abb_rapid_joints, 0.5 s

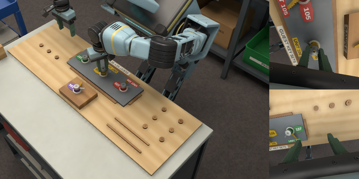R joints 141 54 -81 119 -67 106 65, 409 -240 153, -1 0 -100, 8 -100 0, 70. L joints 149 14 -103 108 -66 77 155, 408 1 72, 0 0 -100, 91 -40 0, 23. Torso joints 338. Base. Camera 1026 804 1097, -46 -45 -76, -70 72 0
T_ROB_R: MoveAbsJ [141.2,54.0,-80.5,119.3,-66.7,105.8,65.1], vmax, fine, tool0;
T_ROB_R: g_MoveTo 70.4;
T_ROB_L: MoveAbsJ [149.1,13.8,-102.5,107.8,-65.8,77.2,154.5], vmax, fine, tool0;
T_ROB_L: g_MoveTo 22.6;
Set_torso [337.7];
Set_base [0.0,0.0,0.0];

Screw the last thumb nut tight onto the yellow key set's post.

T_ROB_R: MoveAbsJ [141.2,54.0,-80.6,119.2,-66.8,105.8,65.0], vmax, fine, tool0;
T_ROB_L: MoveAbsJ [148.2,13.9,-103.1,108.0,-66.7,76.3,154.6], vmax, fine, tool0;
T_ROB_L: g_MoveTo 19.3;
